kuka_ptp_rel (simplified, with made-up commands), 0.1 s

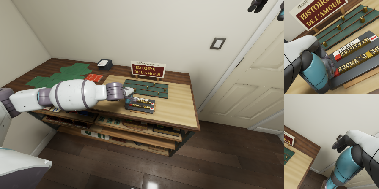R joints 113 56 -55 108 -102 104 -134, 630 -289 582, 0 0 -100, 100 0 0, 119, tips 21 -14 152, 30 130 154, 6 130 155. L joints 71 60 -79 129 30 -74 75, 573 192 58, 1 -1 -100, -100 0 -1, 0, tips 29 -55 100, 26 -60 154, 8 -55 93. Torso joints 532. Base. Head 12 47. Camera 151 16 628, 66 14 -74, 20 -98 0

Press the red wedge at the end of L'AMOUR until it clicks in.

L: PTP_REL {A1 -0.17, A2 0.02, A3 0.00, A4 -0.17, A5 0.11, A6 0.29, A7 -0.01}
